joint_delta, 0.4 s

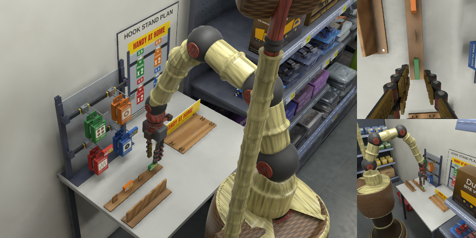R joints -11 26 44 86 1 23 -97, 558 110 96, 1 1 -100, 95 31 2, 29. Torso joints 304. Camera -554 788 1447, 61 -44 -66, -54 -84 6

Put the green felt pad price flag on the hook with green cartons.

R499540510475498474497494
